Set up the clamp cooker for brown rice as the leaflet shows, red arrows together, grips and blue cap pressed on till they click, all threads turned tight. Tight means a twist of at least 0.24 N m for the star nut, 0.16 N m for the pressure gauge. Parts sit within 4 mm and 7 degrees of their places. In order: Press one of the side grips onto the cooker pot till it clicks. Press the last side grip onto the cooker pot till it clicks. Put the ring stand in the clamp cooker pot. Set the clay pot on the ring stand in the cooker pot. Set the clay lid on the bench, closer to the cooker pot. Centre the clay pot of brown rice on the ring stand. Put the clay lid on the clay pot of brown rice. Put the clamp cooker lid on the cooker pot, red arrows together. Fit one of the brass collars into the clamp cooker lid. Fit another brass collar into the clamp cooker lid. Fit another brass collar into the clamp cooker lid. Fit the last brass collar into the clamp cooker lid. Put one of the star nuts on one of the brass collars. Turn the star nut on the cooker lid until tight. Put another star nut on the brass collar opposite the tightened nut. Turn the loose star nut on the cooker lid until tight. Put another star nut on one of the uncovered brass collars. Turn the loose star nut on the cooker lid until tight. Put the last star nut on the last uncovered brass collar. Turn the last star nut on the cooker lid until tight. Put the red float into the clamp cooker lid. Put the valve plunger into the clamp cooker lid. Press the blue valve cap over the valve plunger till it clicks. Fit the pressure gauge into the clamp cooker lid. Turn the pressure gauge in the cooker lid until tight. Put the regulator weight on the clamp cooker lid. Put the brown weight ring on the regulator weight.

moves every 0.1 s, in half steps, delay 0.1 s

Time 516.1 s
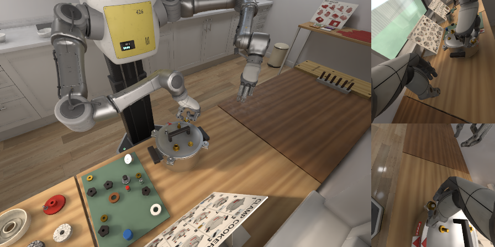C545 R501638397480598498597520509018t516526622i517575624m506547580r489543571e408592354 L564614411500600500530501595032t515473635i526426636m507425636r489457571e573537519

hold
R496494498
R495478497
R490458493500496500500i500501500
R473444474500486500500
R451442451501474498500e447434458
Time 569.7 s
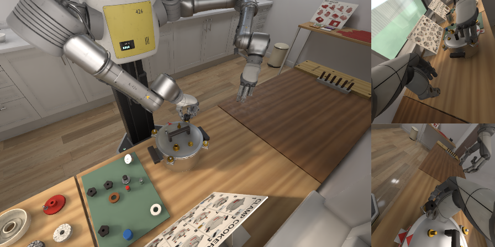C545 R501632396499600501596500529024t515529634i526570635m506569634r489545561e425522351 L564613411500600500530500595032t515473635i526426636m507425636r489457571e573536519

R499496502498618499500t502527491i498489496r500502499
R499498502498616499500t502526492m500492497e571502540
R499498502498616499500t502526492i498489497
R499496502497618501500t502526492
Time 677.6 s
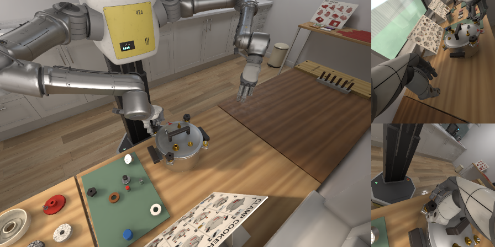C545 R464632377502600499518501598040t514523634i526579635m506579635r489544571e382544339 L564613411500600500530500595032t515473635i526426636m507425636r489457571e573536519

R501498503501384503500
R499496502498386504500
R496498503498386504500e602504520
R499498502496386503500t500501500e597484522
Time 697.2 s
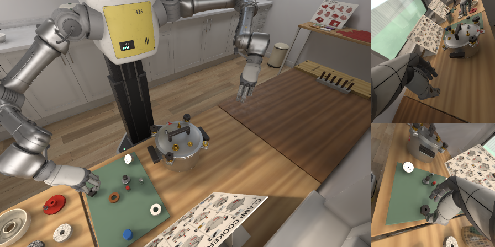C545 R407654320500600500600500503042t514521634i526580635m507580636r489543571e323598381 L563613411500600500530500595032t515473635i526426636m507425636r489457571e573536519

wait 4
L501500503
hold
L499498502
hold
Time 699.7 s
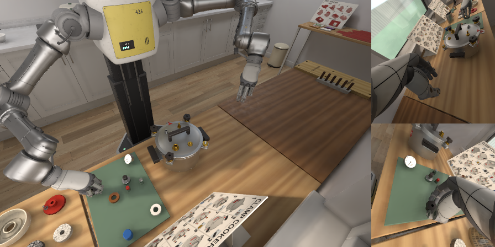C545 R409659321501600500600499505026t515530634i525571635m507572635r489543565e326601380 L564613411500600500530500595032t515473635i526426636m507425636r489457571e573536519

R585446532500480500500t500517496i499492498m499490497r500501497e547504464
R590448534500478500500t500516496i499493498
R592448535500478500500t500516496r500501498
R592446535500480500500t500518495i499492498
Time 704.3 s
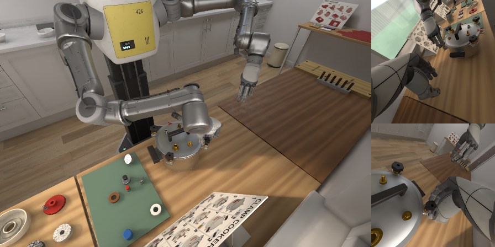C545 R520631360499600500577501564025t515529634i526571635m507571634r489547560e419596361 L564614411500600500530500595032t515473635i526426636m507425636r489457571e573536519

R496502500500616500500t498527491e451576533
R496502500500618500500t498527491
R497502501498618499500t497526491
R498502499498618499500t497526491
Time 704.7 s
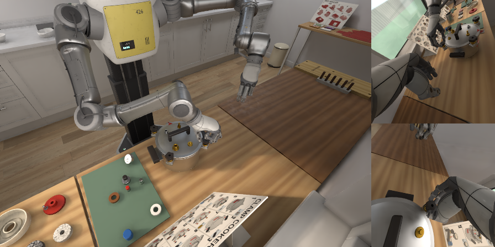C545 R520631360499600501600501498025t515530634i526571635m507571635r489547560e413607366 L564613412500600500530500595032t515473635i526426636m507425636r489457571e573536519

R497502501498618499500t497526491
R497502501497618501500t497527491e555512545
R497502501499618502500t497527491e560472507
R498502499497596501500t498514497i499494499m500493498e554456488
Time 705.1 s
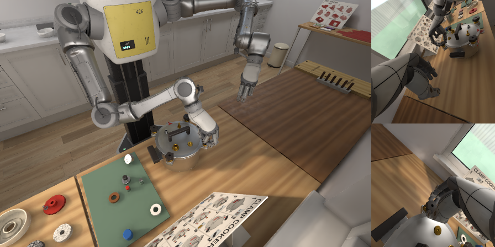C545 R521631361501600501557501418025t515530634i526571635m507571634r489547560e423613378 L564613411500600500530500595032t515473635i526426636m507425636r489457571e573536519

R496502498497556501500t500499500i500499500m500499500e537468490
R496502498499524502500i500501500m500501500
R496502500
Rt500501500i500502500m500501500
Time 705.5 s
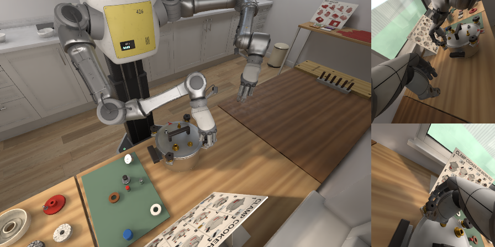C545 R521632360501600500534500406029t515527634i526572635m507572635r489547560e427610377 L564614411500600500530500595032t515473635i526426636m507425636r489457571e573536519

Rt500500499m500502500
Rt499496500i500505500m500506500
Rt499494500i500506500m500506500r500498505
Rt499495500r500497507
R498498499500476500500t500498500r500497507e482492479
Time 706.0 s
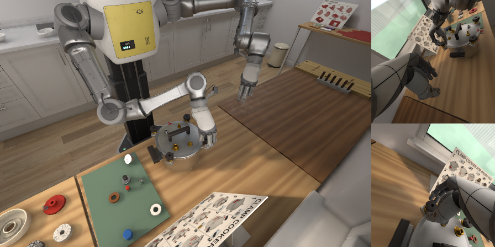C545 R520632360500600500534500406039t514523634i526577635m507578635r489545563e427610377 L564613411500600500530500595032t515473635i526426636m507425636r489457571e573536519

R498498499500432500500i499501500r500499506
R495498497500398500500t500501500
R494496499501384498500r500500503e420462428
R496496500502382496500
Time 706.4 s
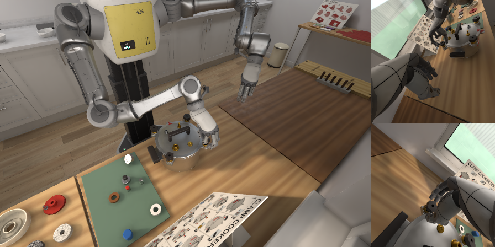C545 R521632360499600500576501435041t514522634i525579635m507579635r489544570e415605365 L564613411500600500530500595032t515473635i526426636m507425636r489457571e573536519

R497494501504382497500
R497496501504382497500
R498494499504382497500
R496496498504384497500
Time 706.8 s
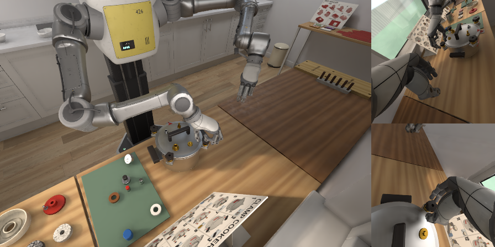C545 R520632361498600499600502503040t514522634i525579635m507579635r489543571e409594356 L564613411500600500530500595032t515473635i526426636m507425636r489457571e573536519

R496494498504384497500
R497492501504384497500t500503500i500498500m500498500
R501492503503382499500t501506500i500494500m500494500
R500492504504408500500t501509500i500491500m500491500
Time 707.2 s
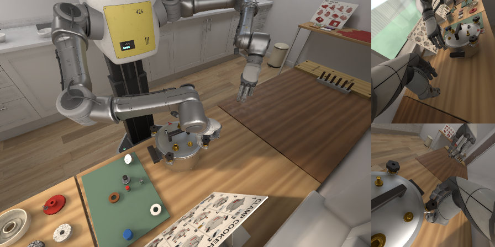C545 R520632360500600499565501576040t514523634i525579635m507579635r489543571e420581353 L564613411500600500530500595032t515473635i526426636m507425636r489457571e573536519

R499492506504452502500t500501500i501500500m500500501
R496494503502510501500t500509498i500497499m500497499r500500498
R496494500499568502500t502520494i499492498m500494497r500500497
R494498499499604502500t503528491i498488497m500488495r500500497
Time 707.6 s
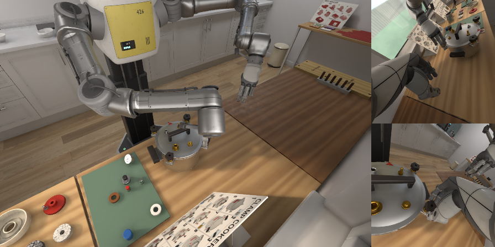C545 R521631360500600500540500592029t515528634i526573635m507573635r489543570e426578355 L564614411500600500530500595032t515473635i526426636m507425636r489457571e573536519

R493498501498616499500t502525492i498488497r500500497
R495498504499618497500t502525492i498486496m500489496r500500497
R497496505499618497500t502524492r500500497e443560508
R497496505502618496500t502525491r500501497
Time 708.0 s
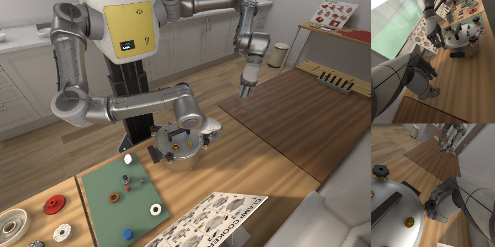C545 R520631360498600500594502533025t515531634i525573635m507571634r489543566e409587352 L564613411500600500530500595032t515473635i526426636m507425636r489457571e573536519

R500498504500616496500t502525491r500501497
R500496504499618497500t502525491r500501497
R500496504498618499500t502526491r500501497
R501496503497618501500t502526491
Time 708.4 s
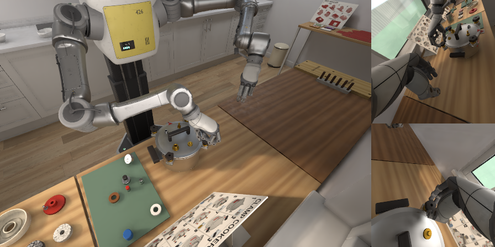C545 R520631360500600502588501452025t515530634i525572635m507571634r489545562e413602362 L564613411500600500530500595032t515473635i526426636m507425636r489457571e573536519

R501496503497618501500t502526491m499491497r500501498
R501496503497596501500t501514497i499494499m499495499r500501500
R501496503497556501500t500501500i500501500m500501500r500499501
R500496500497524501500t500500499
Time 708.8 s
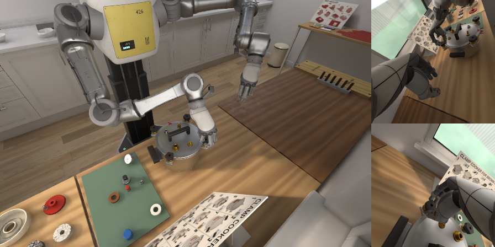C545 R520631360501600501534501406026t515529634i525572635m506571634r489546561e427607374 L564613412500600500530500595032t515473635i526426636m507425636r489457571e573536519

Rt500500499i500501500m501501500r500499501
Ri500501500m500501500
R499498502t500501500i500502500m500502500
Rt500497500i500505500m500505500
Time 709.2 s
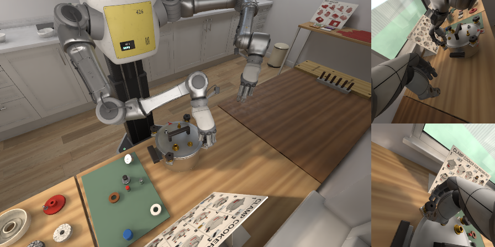C545 R520631360501600501529500404030t515527634i525573635m507572634r489545562e428607374 L564613411500600500530500595032t515473635i526426636m507425636r489457571e573536519

Rt499495500i500505500m500506500r500499504
Rt499495500i500503500m500504501r500499506
R497498501500478500500t500498500m500502501r500499506
R497498501500436500500m500501501r500500505e450484453
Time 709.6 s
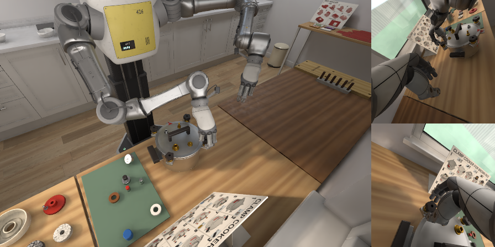C545 R521631360500600500530500405040t514522634i525578635m507578635r489544567e427607374 L564614411500600500530500595032t515473635i526426636m507425636r489457571e573536519

R496498498500404500500
R495496497501394498500r500500502
R496496500501392498500r500500501
R497496501502392496500r500500501e445444441
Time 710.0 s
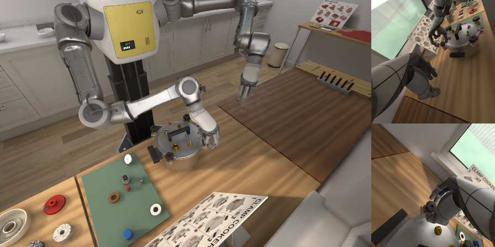C545 R521631360499600500576501435040t514522634i525578635m507579635r489544570e416603364 L564613411500600500530500595032t515473635i526426636m507425636r489457571e573536519

R496496500504392497500t500503501i500498501m500496500
R496496498504392497500t501506501i500495501m500493500
R496494498504416497500t501509500i500491500
R496494498502458496500t501505500i500494500m500495500
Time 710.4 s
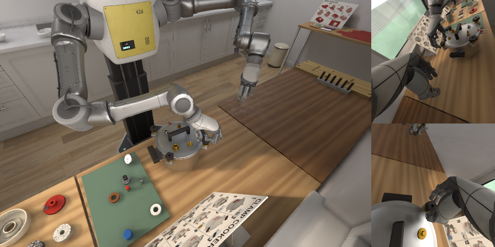C545 R521632361499600499600501507035t514525634i525577636m507575635r489544571e408590353 L564613411500600500530500595032t515473635i526426636m507425636r489457571e573536519

R496496500503512499500t500501500m500498500
R496498500503568499500t501511497i499495498m500495498r500500499
R497500501500602500500t502522494i499490497m499490496r500500497e506568540
R496500503498616499500t503530490i498486495m499487494
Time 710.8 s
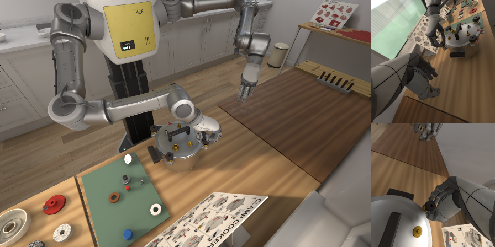C545 R520631360499600500600501504028t515527635i526572636m507572636r489544571e408589353 L564614411500600500530500595032t515473635i526426636m507425636r489457571e573536519

R498498504498618499500t503528491r500500497
R501498503498618499500t503528490i498484495m500487495r500500497
R501498503497618501500t503528490r500500497
R501498503499618502500t503529490i498485496m500489496r500500497e600510564
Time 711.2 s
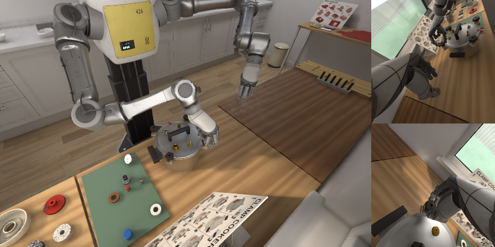C545 R520631360500600501563501422025t515529634i526571635m507569634r489544567e421605368 L564613411500600500530500595032t515473635i526426636m507425636r489457571e573536519

R501498503499596502500t501515496i498493498m500495498r500500499e582484537
R501496503497556501500t500501500i499500500m499500500r500500502e552476514
R500496500497524501500t500499500i500501500m500501500
Ri500501500
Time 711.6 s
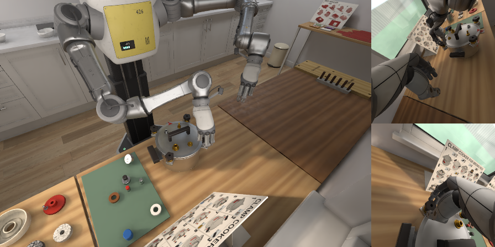C545 R520631360501600501512501401028t515527635i526571635m506570635r489544566e431603373 L564614411500600500530500595032t515473635i526426636m507425636r489457571e573536519

R499498502t500501500i500501500m500501500
Rt500501500i500502500
Rt499497500i500505500m500505500
Rt499495499i500506500m500508500r500500502
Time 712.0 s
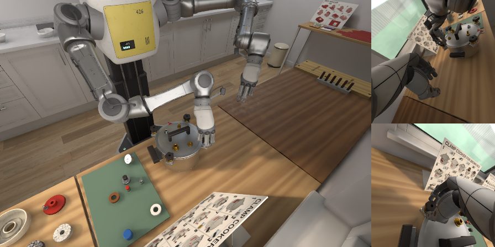C545 R521631360500600500510500401030t514526635i526573635m506572635r489544567e432603373 L564613411500600500530500595032t515473635i526426636m507425636r489457571e573536519

Rm501509500r500500503
Rt500498499m500504500r500500503
R496498500500478500500r500500502e484490480
R496498498500436500500t500501500m500498500
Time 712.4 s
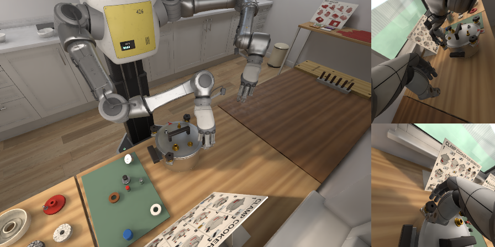C545 R521631360500600500510500401042t514521634i526579635m507581635r489544570e432603373 L564614411500600500530500595032t515473635i526426636m507425636r489457571e573536519

R496496498500404500500r500500501
R494498499501394498500e416472433
R495498502501392498500
R497496501501392498500
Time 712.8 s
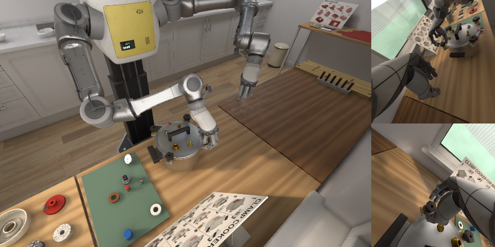C545 R520632360499600500570500428040t514522634i526579635m507579635r489544571e415596359 L564613411500600500530500595032t515473635i526426636m507425636r489457571e573536519

R497496501504392497500
R497496501504392497500
R496494500504392497500
R496494498504392497500
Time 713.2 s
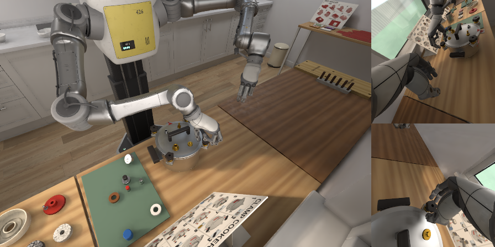C545 R521632361499600499599501488040t514522634i526579635m507579635r489544571e408588352 L564613411500600500530500595032t515473635i526426636m507425636r489457571e573536519

R496496498504392497500
R498494499503392499500
R499494502503392499500t500502500i500497500m500497500
R500494504503392499500t501506500i500493500m500494500
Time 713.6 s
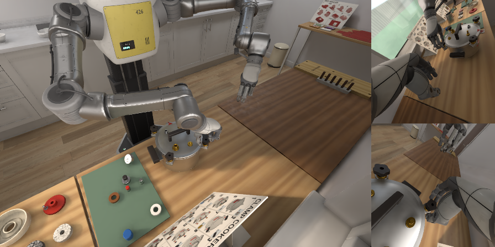C545 R520632360499600499580501560040t514522634i526579635m507579635r489544571e415575349 L564613411500600500530500595032t515473635i526426636m507425636r489457571e573536519

R499494506503414499500t501509500i500490500m500491500
R497494505503456499500t501509500i500495500m500495500
R495496502502512501500t500498500i499500500m500495500
R494498499501568503500t500508498i499495499m500497499r500500499
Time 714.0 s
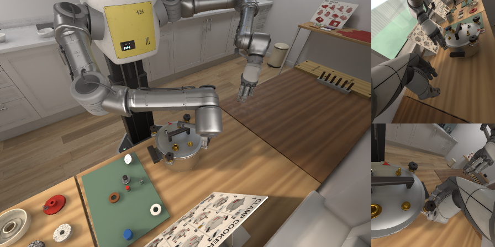C545 R521631360501600500535500594028t515527634i526572636m507572635r489544571e428572354 L564614411500600500530500595032t515473635i526426636m507425636r489457571e573536519

R494500499499600502500t502519494i498489497m500492496r500500497
R494500499500610500500t503528491i498484496m499488495
R496500500501608498500t502526492i498485495m499488495r500500497
R496498503499606497500t502525492i498483495m499487495r500500497e445546500
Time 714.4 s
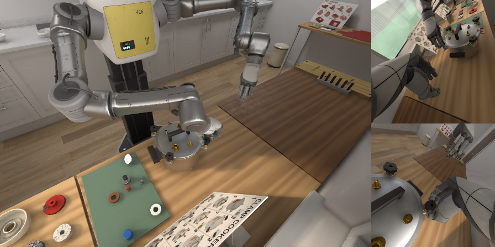C545 R520632360499600500586501550025t515530633i526572636m506571635r489544569e411575348 L564613411500600500530500595032t515473635i526426636m507425636r489457571e573536519

R498498504499608497500t502525492r500500497
R498498504499612497500t502526491i497484495r500500497
R498498504499616497500t502526491r500501497
R499498502498616499500t502526491r500501497
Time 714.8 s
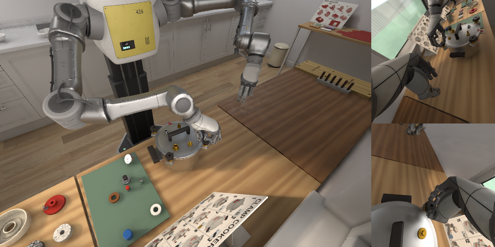C545 R520631360499600501599501485024t515530634i527571636m506570635r489544565e407586351 L564613411500600500530500595032t515473635i526426636m507425636r489457571e573536519

R499498502498618499500t502526491r500501497
R499498502497618501500t502527491
R499498502497608501500t501519494i498490497m500492497e592528565
R499498502496574503500t500506499i500497499m500498499r500500501
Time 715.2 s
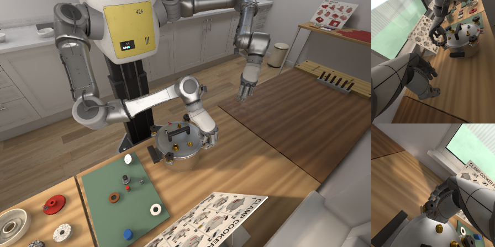C545 R520632360501600502547501412025t515529634i526571635m506569635r489545562e424600365 L564613411500600500530500595032t515473635i526426636m507425636r489457571e573536519

R497498501497536501500t500499500i500501500m500501500
R497498501497514501500
R497498501i500501500m500501500
Rt500500499i500501500m500501500
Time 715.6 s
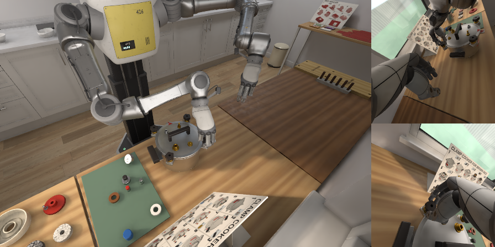C545 R520631360501600500523500403029t515527634i526572636m506571635r489545563e428600369 L564613411500600500530500595032t515473635i526426636m507425636r489457571e573536519

Rt500498500i500504500m500503500
Rt499494500i500507500m500507500r500499503
Rt499495500m501506500r500499506
Rt500497500i500503500r500499506
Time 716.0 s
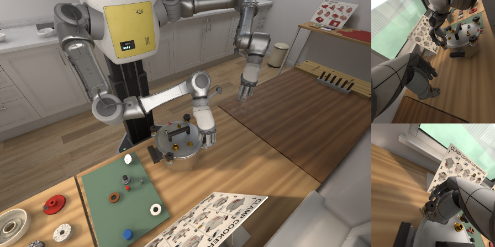C545 R521631360500600500523500403037t514523634i526577636m506576635r489544564e428600369 L564614411500600500530500595032t515473635i526426636m507425636r489457571e573536519

R497498501500490500500r500500505
R498498499500452500500t500501500i499500500m500501500r500500503
R496498498501414498500e430476445
R494498499501394498500
